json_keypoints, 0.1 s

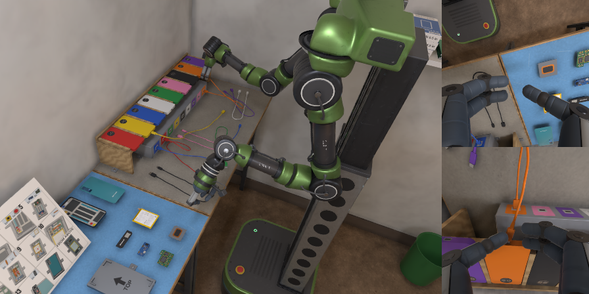R 649 -424 128, 21 -1 -98, -15 99 -4, 18, tips 0 -19 130, 12 16 131, -12 16 130. L 328 333 121, 8 1 -100, 34 94 3, 19, tips 0 18 129, 12 -17 131, -12 -17 131. Base. Camera 67 1012 1063, 22 -70 -68, -92 -38 9
{"right": {"points": [624.1, -422.6, 245.6, 652.0, -442.8, 129.2, 646.4, -405.5, 127.5], "thumb": [0.0, -18.6, 129.9], "index": [11.5, 16.3, 130.8], "middle": [-11.5, 16.1, 130.3]}, "left": {"points": [318.7, 331.8, 240.7, 334.5, 350.7, 121.7, 321.5, 314.4, 120.4], "thumb": [0.0, 18.4, 129.5], "index": [11.5, -17.2, 131.1], "middle": [-11.5, -17.2, 130.7]}, "base": [0.0, 0.0, 0.000]}

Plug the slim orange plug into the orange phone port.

{"right": {"points": [625.4, -421.5, 245.0, 653.3, -440.2, 128.5, 648.2, -405.7, 127.0], "thumb": [0.0, -15.6, 128.9], "index": [11.5, 16.3, 131.1], "middle": [-11.5, 16.9, 131.0]}, "left": {"points": [318.7, 332.0, 240.6, 334.5, 350.8, 121.5, 321.6, 314.8, 120.3], "index": [11.5, -17.5, 131.3], "middle": [-11.5, -17.1, 130.8]}, "base": [-0.1, 0.0, 0.000]}
